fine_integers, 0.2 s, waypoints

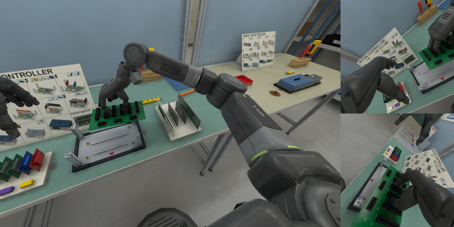R 500 19 171, 0 4 -100, 8 100 4, 36, tips 15 21 124, 23 72 125, 6 72 125, -10 43 56, -22 42 51. L 439 223 272, 0 0 -100, -100 0 0, 96, tips 15 12 123, 21 -106 124, 4 -106 125, -13 -107 122, -28 -104 102. Base. Camera 100 -31 503, 65 -29 -70, -38 -92 2
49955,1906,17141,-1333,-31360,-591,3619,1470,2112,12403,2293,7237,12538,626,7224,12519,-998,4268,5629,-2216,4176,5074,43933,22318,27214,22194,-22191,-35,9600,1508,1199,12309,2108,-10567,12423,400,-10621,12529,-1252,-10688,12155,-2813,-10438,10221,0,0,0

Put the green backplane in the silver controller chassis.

49314,7351,15343,-319,-31379,-640,2173,1728,4923,11590,2172,5900,12242,573,5854,12106,-1007,4280,5623,-2184,4180,5060,43918,22398,27228,22190,-22184,-23,9600,1508,1198,12309,2108,-10566,12423,400,-10620,12529,-1252,-10688,12155,-2813,-10438,10221,3,13,-2
